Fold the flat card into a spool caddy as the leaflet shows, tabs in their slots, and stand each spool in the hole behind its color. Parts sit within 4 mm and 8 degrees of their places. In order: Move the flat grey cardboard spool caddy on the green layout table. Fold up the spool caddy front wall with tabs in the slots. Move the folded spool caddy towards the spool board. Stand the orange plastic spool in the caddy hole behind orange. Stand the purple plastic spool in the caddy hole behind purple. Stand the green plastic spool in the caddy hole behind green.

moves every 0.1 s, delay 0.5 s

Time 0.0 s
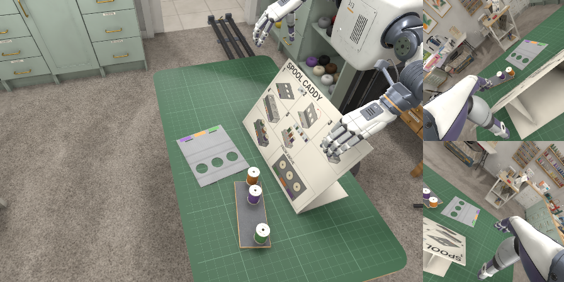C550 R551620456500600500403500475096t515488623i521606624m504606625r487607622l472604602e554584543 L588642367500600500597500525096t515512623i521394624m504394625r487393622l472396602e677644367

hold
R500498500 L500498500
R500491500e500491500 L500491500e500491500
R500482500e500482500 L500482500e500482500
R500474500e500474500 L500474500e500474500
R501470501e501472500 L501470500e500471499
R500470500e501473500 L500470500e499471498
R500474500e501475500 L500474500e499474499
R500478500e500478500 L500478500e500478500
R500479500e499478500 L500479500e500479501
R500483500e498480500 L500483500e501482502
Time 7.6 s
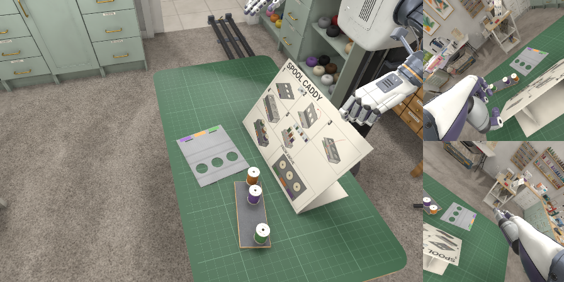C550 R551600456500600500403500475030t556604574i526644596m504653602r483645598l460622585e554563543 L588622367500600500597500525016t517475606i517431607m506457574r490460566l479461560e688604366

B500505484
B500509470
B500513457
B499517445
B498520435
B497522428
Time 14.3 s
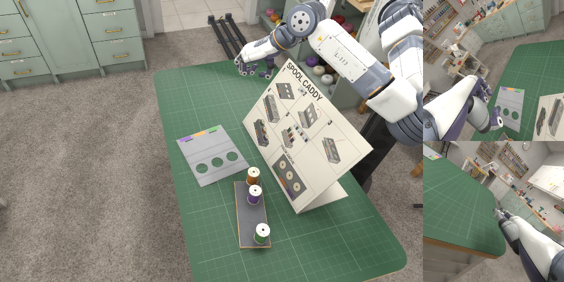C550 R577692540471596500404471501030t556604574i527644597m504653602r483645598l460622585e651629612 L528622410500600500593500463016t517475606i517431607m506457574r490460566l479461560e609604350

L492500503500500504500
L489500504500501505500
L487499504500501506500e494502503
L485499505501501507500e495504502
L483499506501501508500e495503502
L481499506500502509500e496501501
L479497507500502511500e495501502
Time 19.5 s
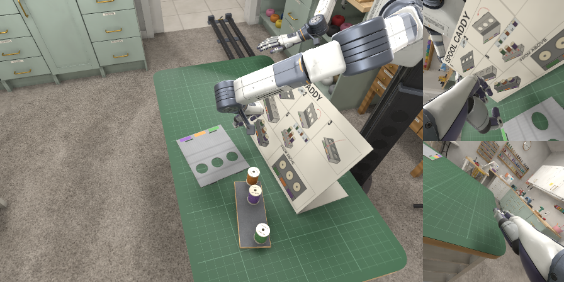C550 R577692540471596500404471501030t556604574i527644597m504653602r483645598l460622585e651630612 L528669408487596523413500451016t517475606i517431607m506457574r490460566l479461560e574576374

L502499491496501498500
hold
hold
hold
L500500500
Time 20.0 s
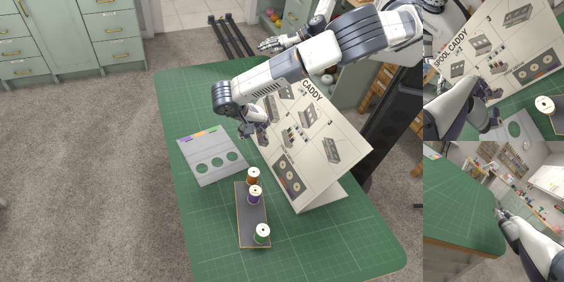C550 R577692540471596500404471501030t556604574i527644597m504653602r483645598l460622585e651630612 L532669395498600504410500456016t517475606i517431607m506457574r490460566l479461560e571572378

Le495492510
Le489485522
Le485481530
Le485484532
Le485486533
Le485489535
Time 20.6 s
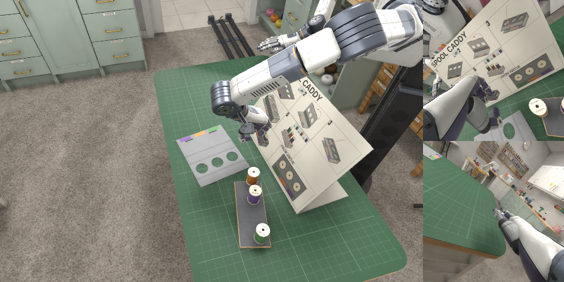C550 R577692540471596500404471501030t556604574i527644597m504653602r483645598l460622585e651630612 L532668393500600500410500457016t517475606i517431607m506457574r490460566l479461560e571572378

Le489493527
hold
hold
hold
hold
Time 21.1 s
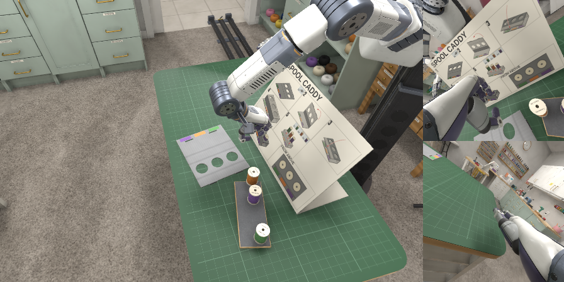C550 R577692540471596500404471501030t556604574i527644597m504653602r483645598l460622585e651630612 L532668393500600500410500457016t517475606i517431607m506457574r490460566l479461560e565565391

hold
hold
L500499499499499500500
L500497497
L499494494499498501500
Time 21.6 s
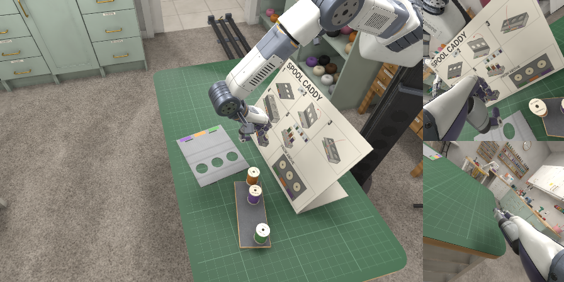C550 R577692540471596500404471501030t556604574i527644597m504653602r483645598l460622585e651630612 L532668392500600500410500457016t517475606i517431607m506457574r490460566l479461560e562563398

L499491490499497502500
L500489487499496503500
L501487485499495503500e512491486
L501485483499494503500e515491483
L502483480499493503500e517491481
L504482478499492503500e519490481
L506482477500491503500e521490479
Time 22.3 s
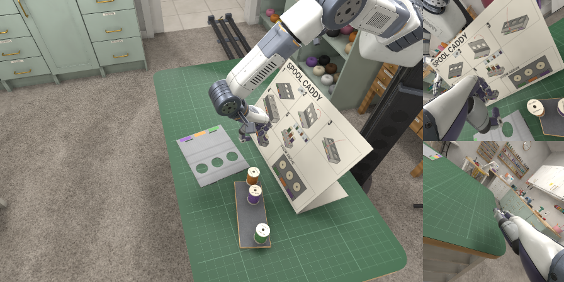C550 R577692540471596500404471501030t556604574i527644597m504653602r483645598l460622585e651630612 L532666391499600499411499455016t517475606i517431607m506457574r490460566l479461560e563562397

L507483476500491503500e523492477
L509484476500490503500e525493475
L511486476501489503500e527495474
L513489477502489503500e529498473
L515492479503489502500e530502472
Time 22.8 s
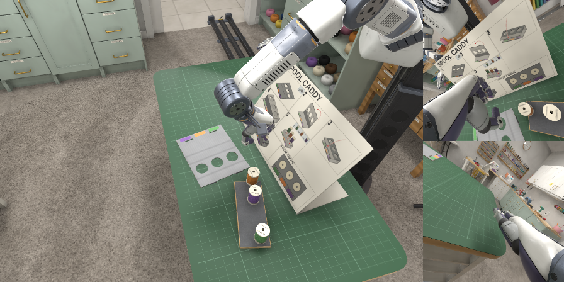C550 R577692540471596500404471501030t556604574i527644597m504653602r483645598l460622585e651630612 L533659382494600497416493446016t517475606i517431607m506457574r490460566l479461560e571557389

L516495481503489502500e530505473
L516498484504489501500e530508473
L516503487505490501500e529513473
L515506492506491500500e528517474
L514510496506491500500e526521475
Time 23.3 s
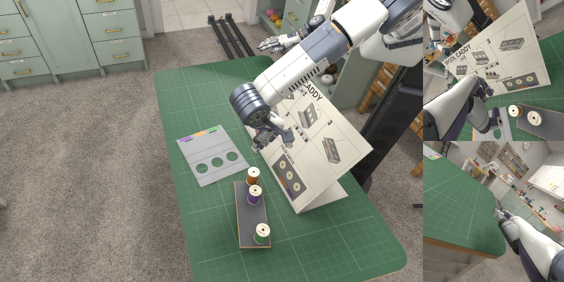C550 R577692540471596500404471501030t556604574i527644597m504653602r483645598l460622585e651629612 L537652371489599497427490432016t517475606i517431607m506457574r490460566l479461560e583554377

L511512501507492500500e524524477
L509514506508494499500e520527479
L506516511508495499500e517530481
L503517515508496499500e513531484
L500517520508497499500e509532487
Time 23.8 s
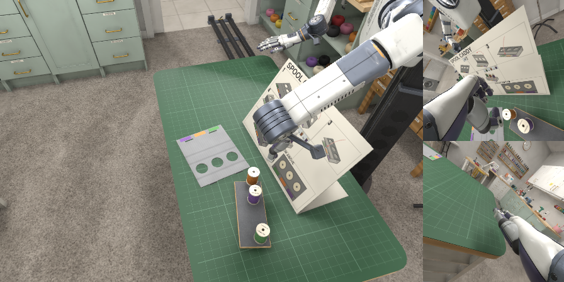C550 R577692540471596500404471501030t556604574i527644597m504653602r483645598l460622585e651630612 L544651364487599503440494420016t517475606i517431607m506457574r490460566l479461560e597559364

L498515524507499498500e505531490
L495513527507500498500e501532492
L492511530506502499500e497530495
L489509532506503500500e494530497
L488507533505503500500e491528499
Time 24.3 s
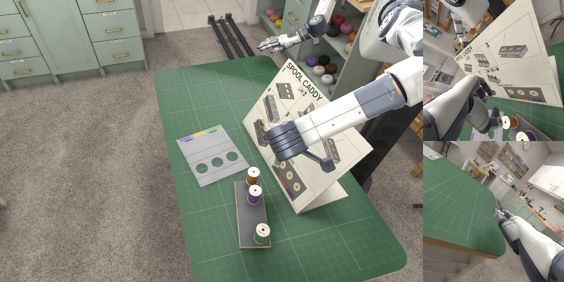C550 R577692540471596500404471501030t556604574i527644597m504653602r483645598l460622585e651630612 L548658367487598513448505414016t517475606i517431607m506457574r490460566l479461560e606572355

L486503534504504500500e489525501
L486501534503504500500e485521503
L485498534502505501500e484517504
L485496533502505501500e483515506
L485493531501506501500
